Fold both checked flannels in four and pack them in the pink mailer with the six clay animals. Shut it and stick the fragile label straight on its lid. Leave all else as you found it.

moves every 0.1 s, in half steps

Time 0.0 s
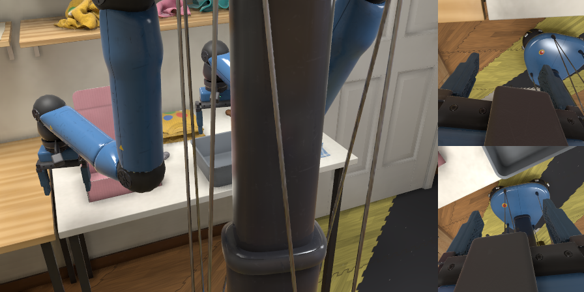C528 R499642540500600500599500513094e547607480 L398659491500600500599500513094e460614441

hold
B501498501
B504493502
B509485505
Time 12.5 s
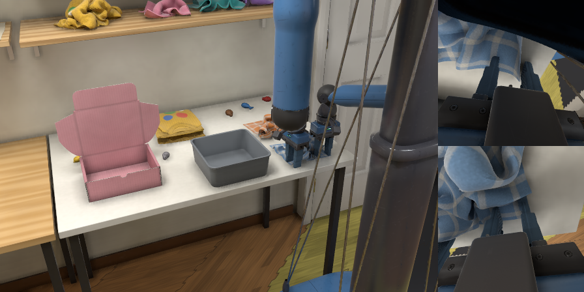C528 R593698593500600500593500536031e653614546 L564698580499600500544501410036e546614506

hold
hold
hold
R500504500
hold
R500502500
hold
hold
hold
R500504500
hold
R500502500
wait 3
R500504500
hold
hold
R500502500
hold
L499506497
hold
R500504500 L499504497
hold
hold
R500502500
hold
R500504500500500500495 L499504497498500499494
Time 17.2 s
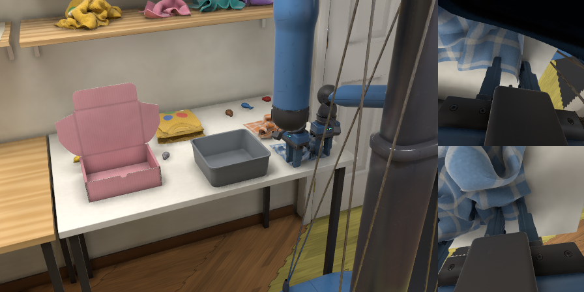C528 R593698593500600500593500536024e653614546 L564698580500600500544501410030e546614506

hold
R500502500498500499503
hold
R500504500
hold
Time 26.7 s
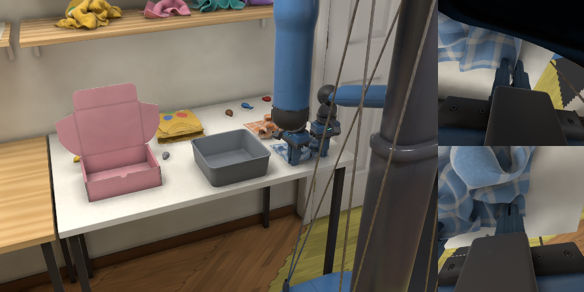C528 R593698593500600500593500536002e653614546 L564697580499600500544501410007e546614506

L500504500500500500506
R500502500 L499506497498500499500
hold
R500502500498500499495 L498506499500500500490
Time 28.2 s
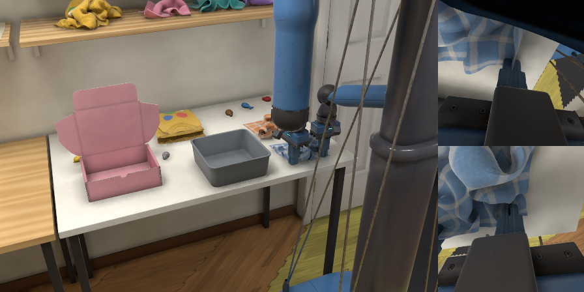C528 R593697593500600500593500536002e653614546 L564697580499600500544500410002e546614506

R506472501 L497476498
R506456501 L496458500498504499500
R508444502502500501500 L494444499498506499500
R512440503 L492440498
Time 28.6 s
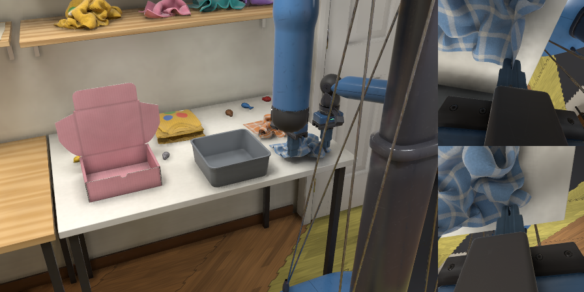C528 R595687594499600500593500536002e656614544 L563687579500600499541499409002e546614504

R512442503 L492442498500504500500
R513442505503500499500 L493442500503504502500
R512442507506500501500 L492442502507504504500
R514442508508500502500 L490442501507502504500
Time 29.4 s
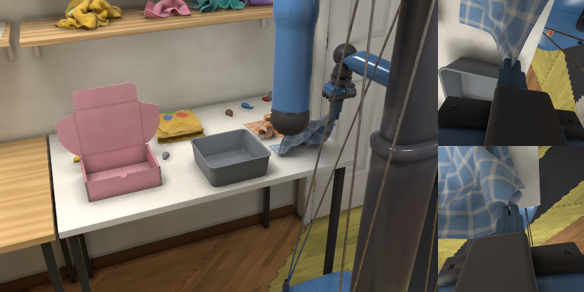C528 R601660597496599510593500536002e662612538 L559660580496600509537510408002e545613497

R507442509510500503500 L493442505509502505500
R505440507511500504500 L494442506511502504500
R501440505513500505500 L495442504515502506500
R500442507516500505500 L495440504517500507500
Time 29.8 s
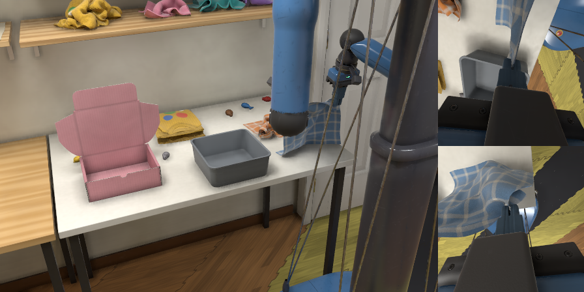C528 R602647598492598519593500536002e664612536 L557647581492598518535520409002e544613496

R500440507518500506500 L495440504517500507500
R500440507519500507500 L496442507518500506500
R500442507517500507500 L498444508518500506500
R499446509515500506500 L497446505517500507500
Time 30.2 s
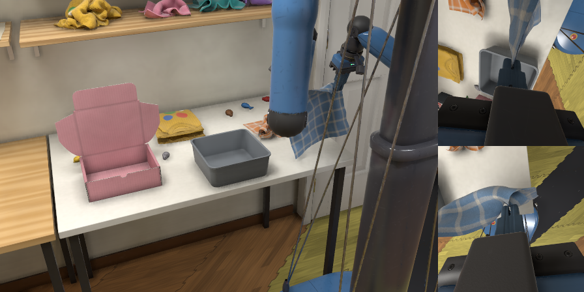C528 R602634600487594532593500536002e666611535 L556634582488594531534534412002e543612495

R498452508515500506500 L497452505515500506500
R499460506511500504500 L499462506511500504500
R500470504508500502500 L500472504508500502500
R499484502506500501500 L501484503
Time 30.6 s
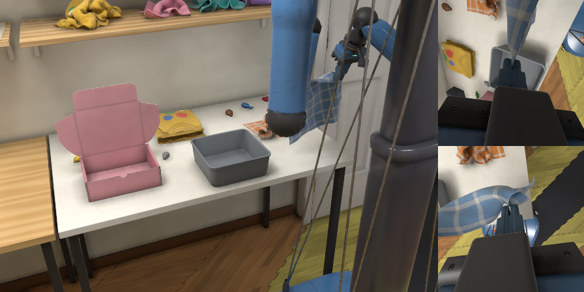C528 R602626601485591539593500536002e667611536 L556626583485591538533541415002e542612495

L499494502502500501500
hold
L500502500
hold
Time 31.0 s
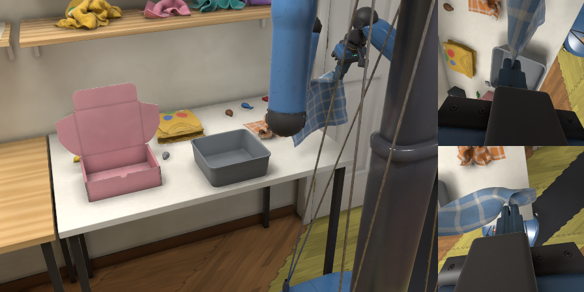C528 R602626601485590540593500536002e667611536 L556626583485591538533541415002e542612495

hold
hold
hold
hold
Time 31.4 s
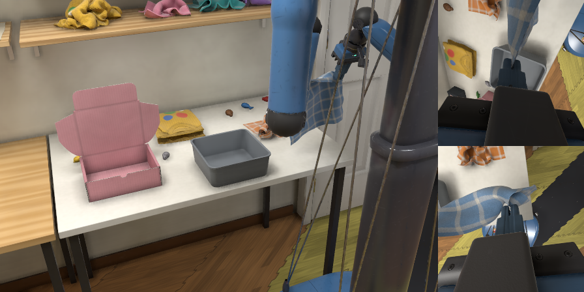C528 R602626601485590540593500536002e667611536 L556626583485591538533541415002e542612495

hold
hold
hold
hold
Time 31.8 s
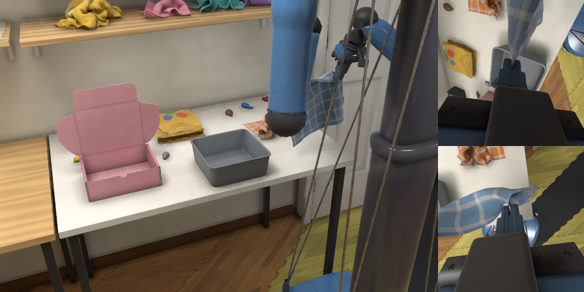C528 R602626601485590540593500536002e667611536 L556626583485591538533541415002e542612495

hold
hold
hold
hold
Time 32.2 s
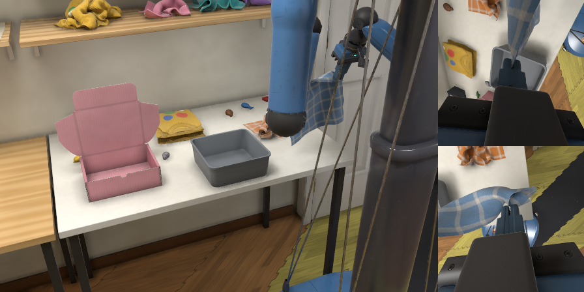C528 R602626601485590540593500536002e667611536 L556626583485591538533541415002e542612495

hold
hold
hold
hold
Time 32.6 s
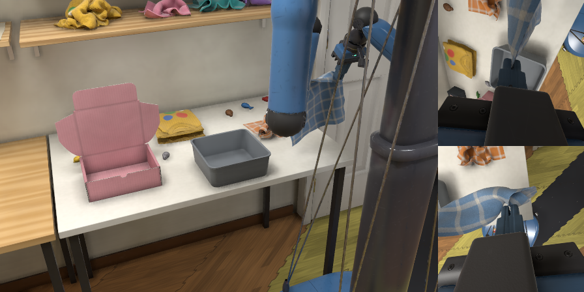C528 R602626601485590540593500536002e667611536 L556626583485591538533541415002e542612495

hold
hold
hold
hold
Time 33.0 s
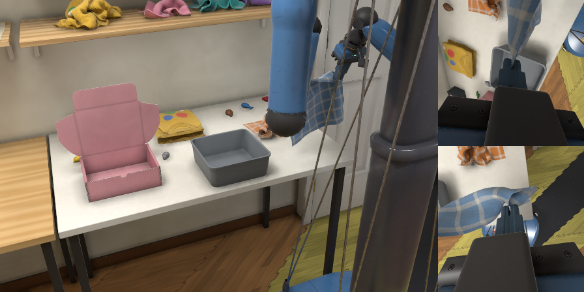C528 R602626601485590540593500536002e667611536 L556626583485591538533541415002e542612495

hold
hold
hold
hold
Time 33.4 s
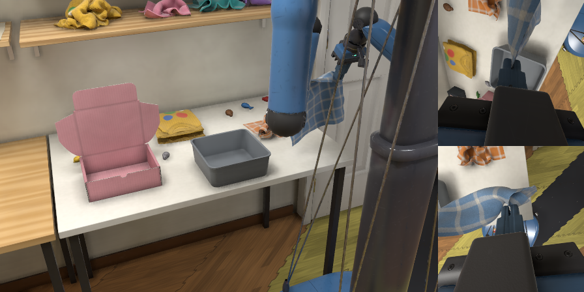C528 R602626601485590540593500536002e667611536 L556626583485591538533541415002e542612495

hold
hold
hold
hold
hold
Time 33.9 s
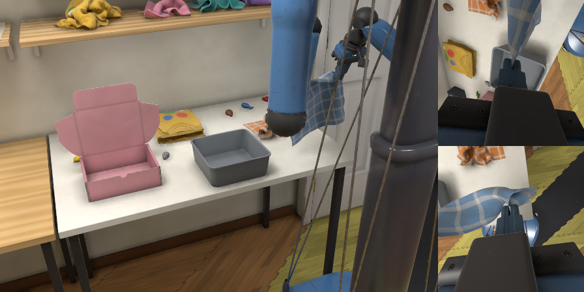C528 R602626601485590540593500536002e667611536 L556626583485591538533541415002e542612495

R501502498498500499500 L499500497
R502504497 L499504495498500499500
R503506495496502500500 L498506492
R505508491496502500500 L496508491497500498500
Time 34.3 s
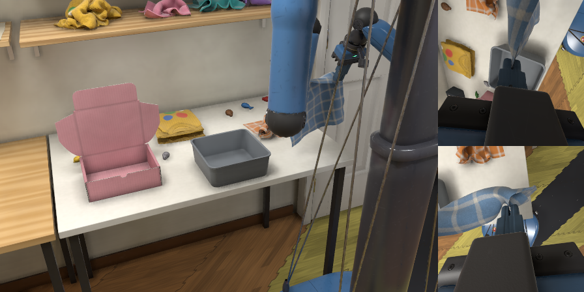C528 R602627601485591538593500536002e667611536 L556627582485591538533540415002e542612494

R505510491497500498500 L494508490497500498500
R503510490495500497500 L495510488496500500500
R503510490494500499500 L497510489496500500500
R504510493494500499500 L497508489
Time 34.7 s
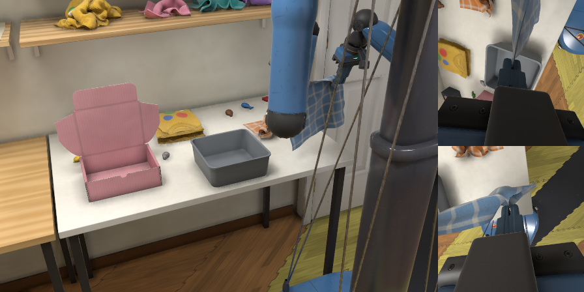C528 R603629598486593535593500536002e668611535 L555629580486593535534537413002e541612492

R506508494 L494508490497500498500
R506506494497502498500 L496508491
R506506494 L495506493497500501500
R504504498498502499500 L495504493497500501500
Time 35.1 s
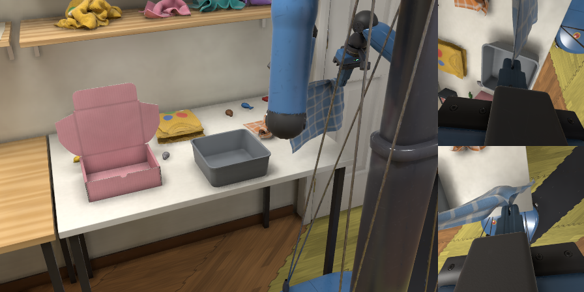C528 R604631597487594532593501536002e669610534 L555631578487594533534535413002e541611490

R503502499
hold
hold
R503500502501502498500
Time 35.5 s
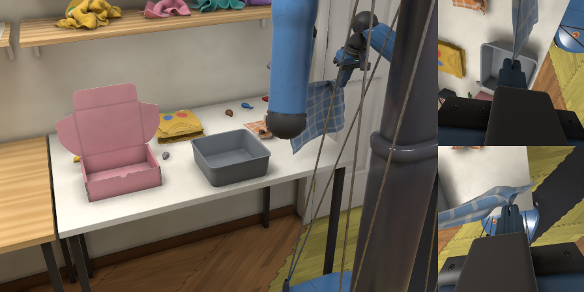C528 R603631597487594531593501536002e669610534 L554631578488594532534535412002e541611490

hold
hold
hold
hold
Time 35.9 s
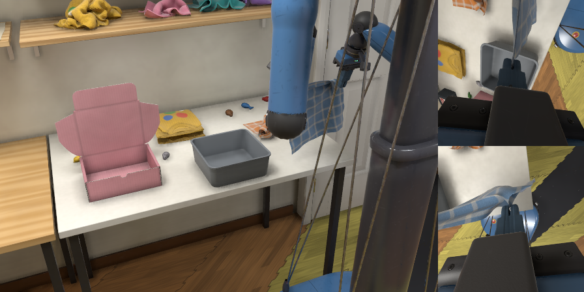C528 R603631597487594531593501536002e669610534 L554631578488594532534535412002e541611490

hold
hold
R502506504 L498508499
R501516505499502497500 L497516501497500501500
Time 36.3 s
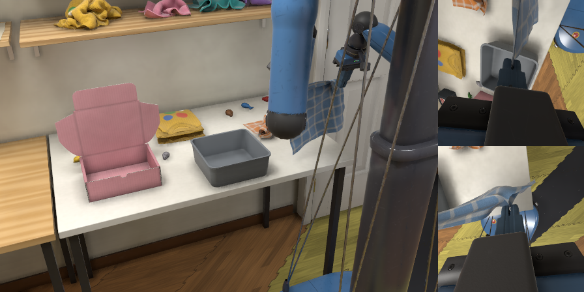C528 R603632597487594531593501536002e669610534 L554632578488594532534535412002e541611490

R500522507 L496524502496500500500
R498526511498502496500 L495526509
R498526515 L492524514496498500500
R495522520499502497500 L490522517
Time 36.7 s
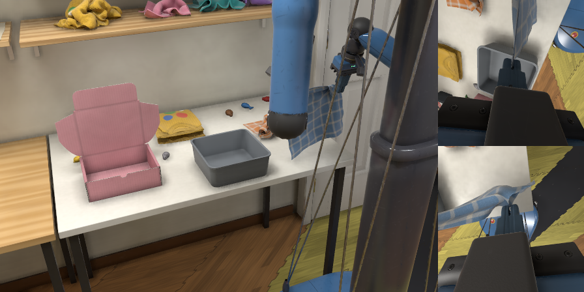C528 R603637599489595530593500536002e667611535 L554637580489595530534532412002e542612491

R494520526498502496500 L489522523496500500500
R492518530497502498500 L488520525
R493520528 L488520525497500501500
R494520526498500499500 L488520525496500500500
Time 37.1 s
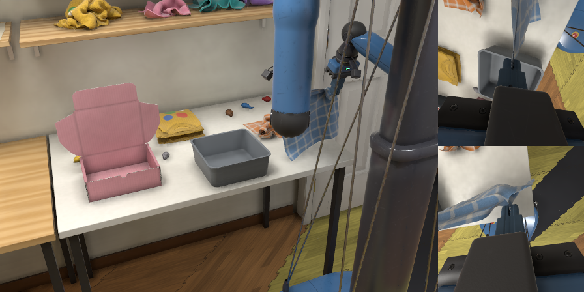C528 R600642604490596527593500536002e662612537 L552642585489596527534529411002e545613495

R495520525498500496500 L489520523
R494520526498502496500 L490520522498500499500
R492520525 L488520521497500501500
R492520525498502499500 L487520522496498500500
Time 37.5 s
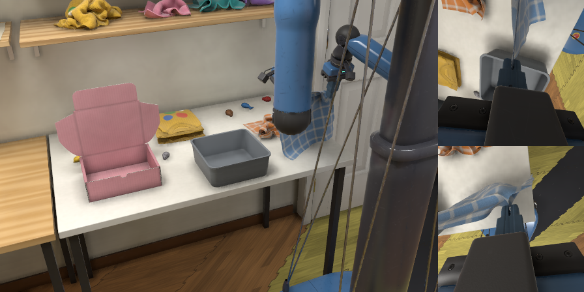C528 R598646609491596525593499536002e658613540 L550647590490596525534527410002e546613500

R494520526 L489520523
R494520526498502499500 L490520522497500501500
R495520525497502498500 L490520522496500500500
R496522523 L488522521
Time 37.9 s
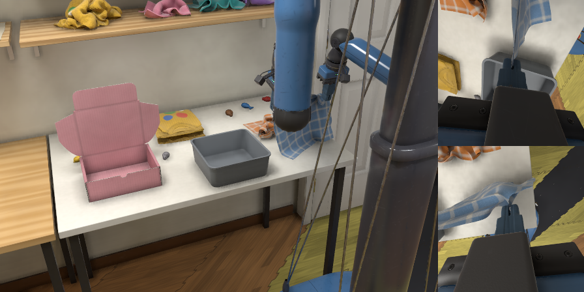C528 R597651614492597523593500536002e654614544 L548651596491597523535524409002e547614505

R493522524499500497500 L488522521497500501500
R493522524498500496500 L489522519496500500500
R495522525497502498500 L489524519
R496522523 L488524521498500499500
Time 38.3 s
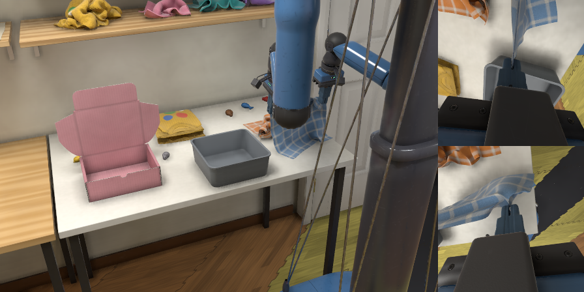C528 R595656619493598520593500536002e650614548 L546656600492598521535522409002e548614510

R494522522498502499500 L491524520496500500500
R496524523 L491522520
R496524523499500497500 L489524519497500501500
R494522522498500496500 L489524519497500498500
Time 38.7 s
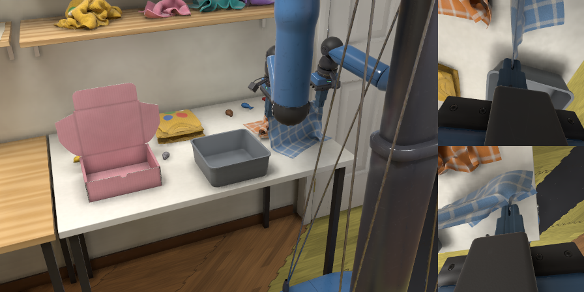C528 R593662624493598519593500536002e647614551 L544662605493598519535520408002e548614515

R495522520 L490522517
R496520519498502499500 L492520514497500501500
R498516515498502499500 L491516511
R500510512 L493510508497498501500
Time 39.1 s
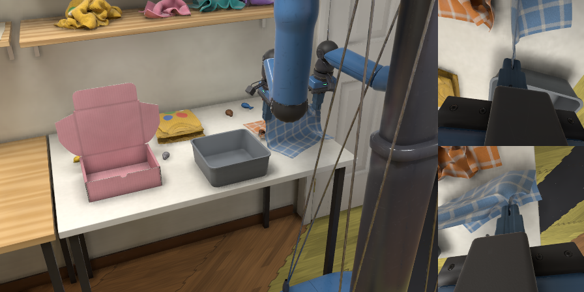C528 R591666627494598516593500536002e644614555 L543666609494598517535518408002e547614519

R501506505 L496506502
hold
hold
hold
hold
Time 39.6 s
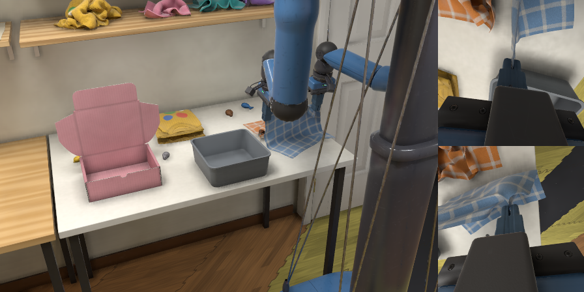C528 R591667628494598516593500536002e644614555 L543667609494598516536518408002e547614520

hold
R503498502 L498498499
R505494496 L500492493
R508490486499502497500 L501482487
R511486477497502498500 L505474480502500501500
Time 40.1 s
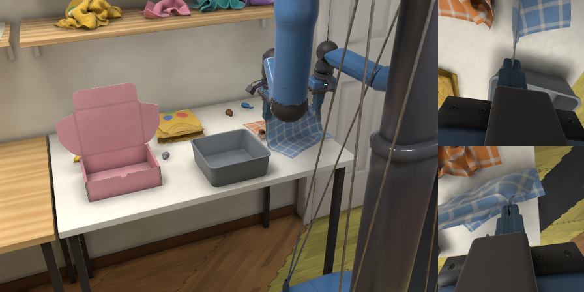C528 R592665626495599515593499536002e645614554 L543664608494598517536518408002e547614519

R513482470 L506468474
R512480468497500498500 L508466470
R513480466 L507466472
R514482469498502496500 L507468472501500503500
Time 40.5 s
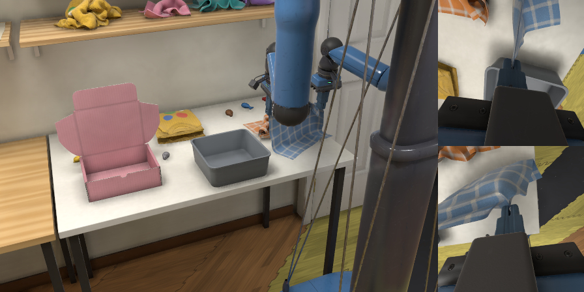C528 R594661618495599513593500536002e648614550 L545657602493598518535519408002e548614513

R513482470495502497500 L508468475
R511480469 L507468472502500501500
R512480468497502498500 L507468472
R515480467 L508468470502500501500
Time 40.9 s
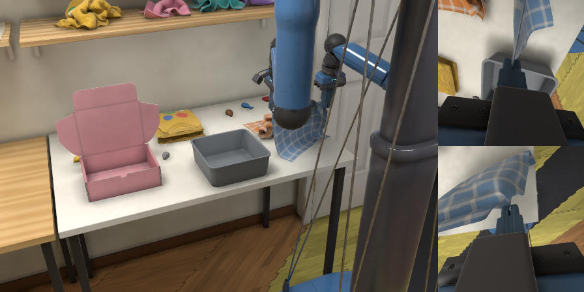C528 R596657611496599510593500536002e651614547 L547650596492598519535521409002e547614508

R514480469 L508466470502500501500
R512480468 L510468471503500502500
R511480469 L510468471503500502500
R513480470499500497500 L508468470503500502500
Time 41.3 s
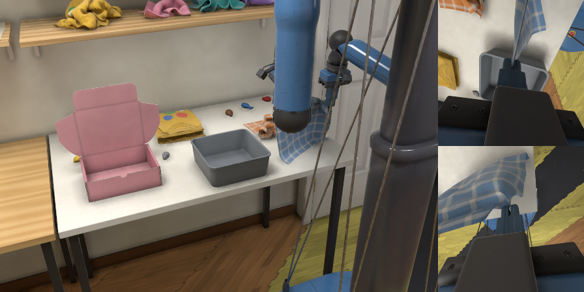C528 R599653604496599510593500536002e655614543 L550643589491597522535524409002e547614502

R513478470 L508470470503500502500
R512478468 L508470470503500502500
R512480468 L509470468503500502500
R512480472 L508472470503500502500
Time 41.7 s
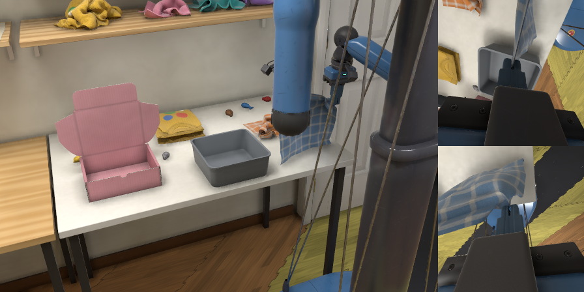C528 R601648597497599510593500536002e659613540 L552637583490596525534527410002e545613497

R511482477 L508474475503500502500
R509486480 L505480480
R506492485 L502486485
R504496493 L502490492
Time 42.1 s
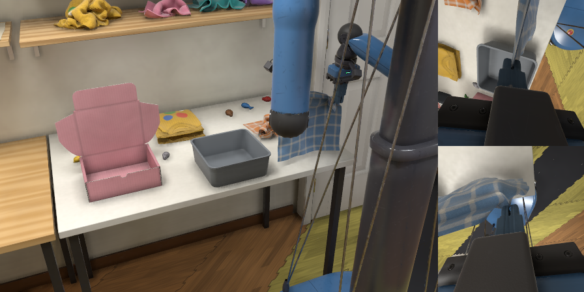C528 R602645593497599510593500536002e662612539 L553633579490596527534529410002e544612494

L499496497
L498498499502500501500
hold
hold
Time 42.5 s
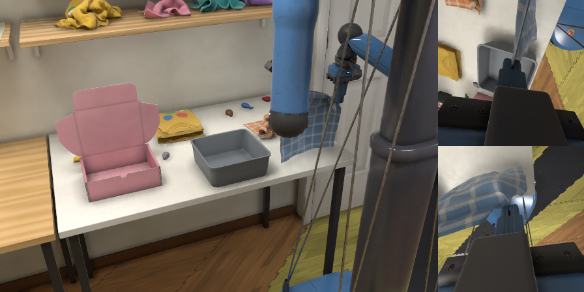C528 R602645593497599510593500536002e662612538 L554633579490596527534529410002e543612493

hold
hold
hold
hold
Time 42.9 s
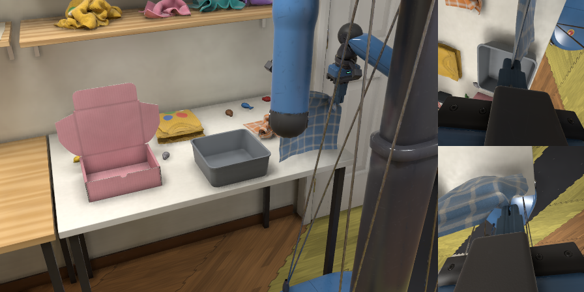C528 R602645593497599510593500536002e662612538 L554633579490596527534529410002e543612493

hold
hold
hold
hold
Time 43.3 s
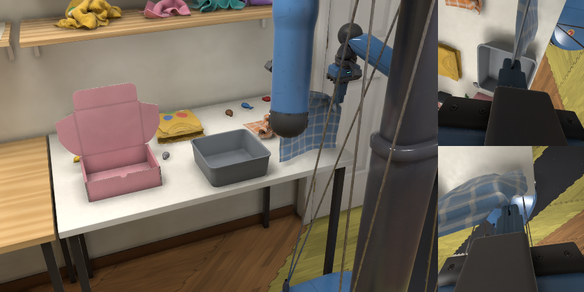C528 R602645593497599510593500536002e662612538 L554633579490596527534529410002e543612493

hold
hold
hold
hold
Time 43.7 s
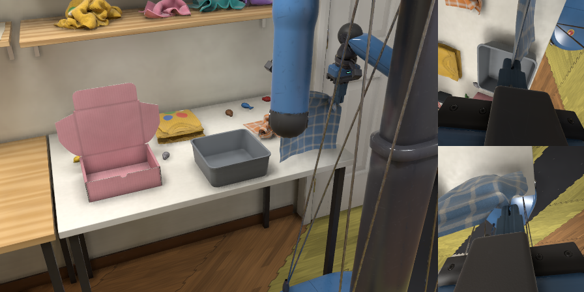C528 R602645593497599510593500536002e662612538 L554633579490596527534529410002e543612493

hold
hold
R501508503 L495504504500498500500
R500516504498502499500 L494510510498498499500
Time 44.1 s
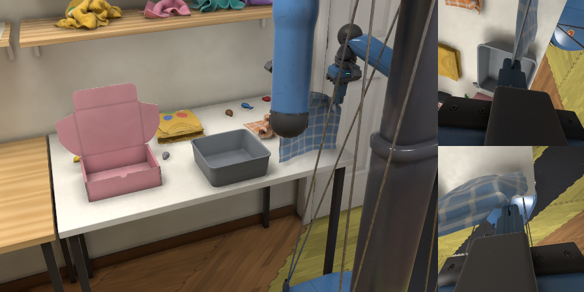C528 R602646594497599510593500536002e662612538 L553634580490596527534529411002e543612493

R498522508 L493516517
R496524514498500499500 L490520522498500499500
R496524519498500499500 L489520523
R494522522498502499500 L489520526497498501500
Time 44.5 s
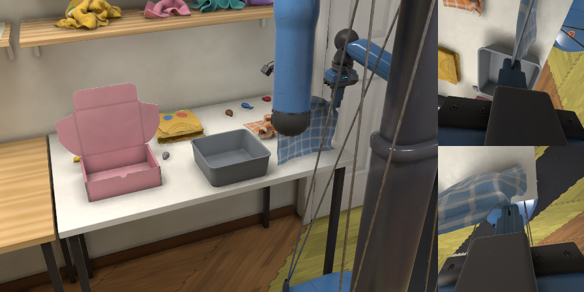C528 R601651597497600508593500536002e660613539 L552639584490596525535527410002e545613496

R493520524 L489518526496498500500
R492518525499502497500 L488518525
R492518525 L488518525498500499500
R492520525498500499500 L489518523497500498500
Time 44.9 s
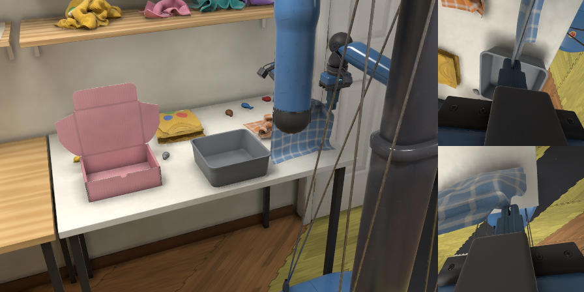C528 R598655602498600507593500536002e656613542 L549643590491597523535524410002e546614501

R493520524497500498500 L489520523
R493520524 L489520526497500501500
R493522524 L489520523497500501500
R493522524498500499500 L489520523498500499500
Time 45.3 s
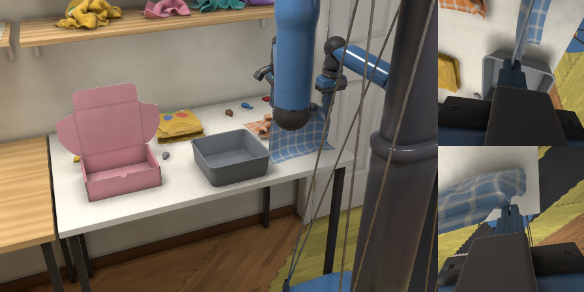C528 R596660607498600505593500536002e652614546 L547648595492598521535522409002e547614506

R494520522 L490522522498500499500
R496520523498502499500 L490522522
R494522522 L491522523498500499500
R494524522499502497500 L491522523497500498500
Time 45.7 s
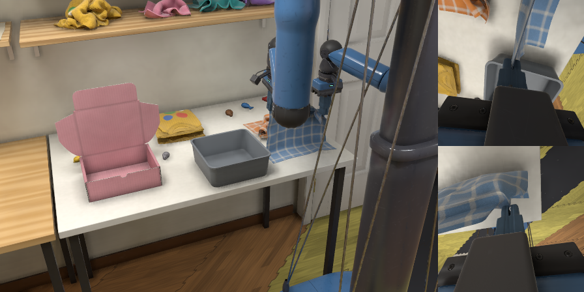C528 R595665611498600503593500536002e649614549 L546653600493598519535520409002e548614511

R494522522499500497500 L490522522
R494522522498500499500 L491524520497498501500
R494522522 L491524520496498500500
R494522522498500499500 L491524520497500498500
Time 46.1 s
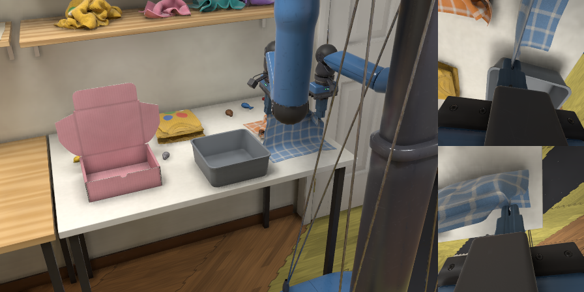C528 R593669616499600502593500536002e645614553 L544659605494598516536518408002e548614516

R495524520 L492526518497500498500
R494524522 L492526518
R496522519499502497500 L492524518497500501500
R495518516 L492520514496500500500
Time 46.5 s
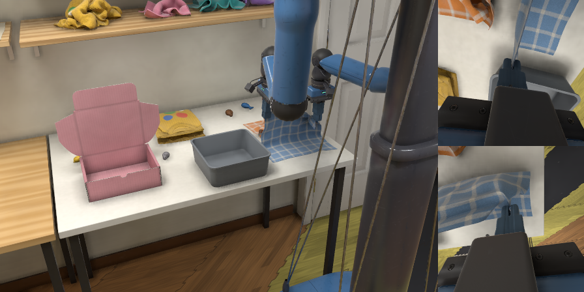C528 R592674620500600500593500535002e642614557 L542664609494599514536515408002e547614520

R497516512 L493516512
R498512511500500500500 L495512509
hold
L499500502
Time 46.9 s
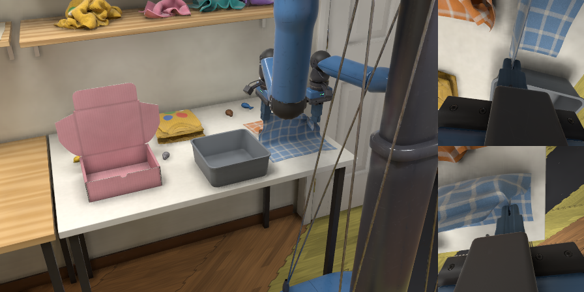C528 R591677622500600500593500536002e641613559 L542667610495599513536514408002e547613522

hold
hold
hold
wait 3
R503502495 L501502494
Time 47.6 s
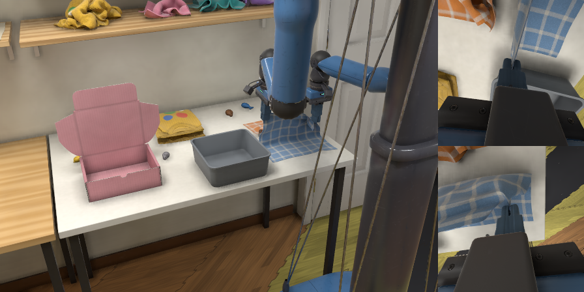C528 R591677622500600500593500536002e641613559 L542667610495599513536514408002e547613523

R505506491 L504506486502500501500
R506510485 L506512478506500501500
R507510481 L508516475508500502500
R508510479 L508516475508502502500
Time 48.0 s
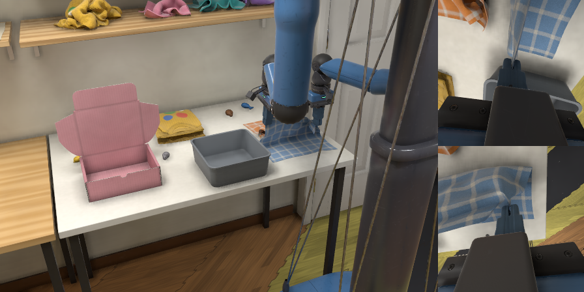C528 R592679618500600500593500536002e643614557 L543670605493598517536519408002e548614516

R508514482498500499500 L508518475505502503500
R507514483 L508520475505500503500
R507516483 L507522476508500502500
R507516483 L506524478508500502500
